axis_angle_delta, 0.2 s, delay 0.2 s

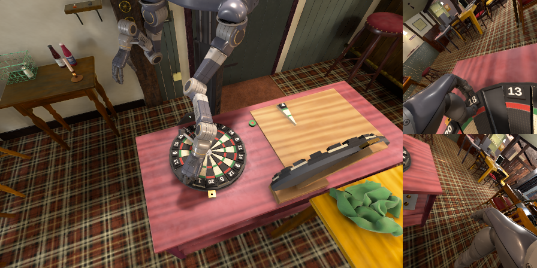R 335 -267 184, 0 0 -100, 100 0 0, 96, tips 15 -12 123, 21 106 124, 4 106 125, -13 107 122, -28 104 102. L 627 301 52, 4 0 -100, -100 3 -4, 21, tips 15 -29 124, 23 -64 126, 6 -64 125, -10 -43 56, -22 -42 51. Base. Camera 904 545 887, -49 -31 -82, -50 87 -3

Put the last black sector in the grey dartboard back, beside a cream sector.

right position: 0.0 0.0 0.0
left position: 0.2 0.1 -0.7; rotation: 0.03 1.00 0.02 2.2; gripper: 0.6; thumb: 0.2 -2.2 -0.7; index: -0.1 1.3 -0.4; middle: 0.0 0.9 -0.3; ring: 0.0 0.0 0.0; little: 0.0 0.0 0.0
